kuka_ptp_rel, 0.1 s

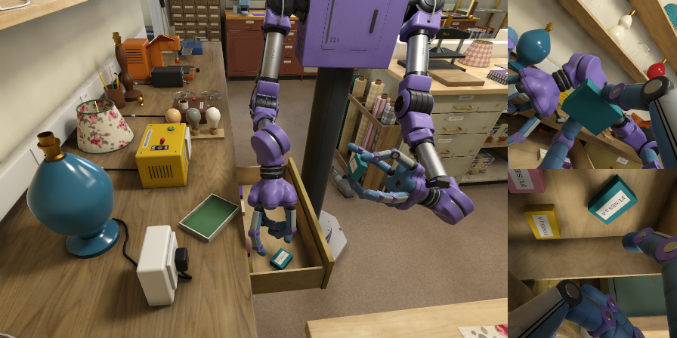R joints 19 8 87 39 -93 -21, 711 -300 126, 48 6 -88, 57 74 36, 0, tips 0 35 115, 61 0 184, 0 -7 139, -50 0 179. L joints 37 -8 41 143 -120 116, 626 -85 317, -16 -93 33, -3 34 94, 39, tips 0 28 178, 116 0 177, 0 -30 178, -116 0 177. Camera 1198 -380 736, -80 3 -60, 2 100 3

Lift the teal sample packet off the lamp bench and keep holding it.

R: PTP_REL {A1 1.24, A2 -0.48, A3 -1.49, A4 1.54, A5 -3.66, A6 0.93}
R: SET_index({index_x -0.9, index_y 0.0, index_z -0.3})
L: PTP_REL {A1 0.05, A2 0.00, A3 -0.09, A4 -0.01, A5 0.00, A6 -0.03}
L: GRIP(23.8)
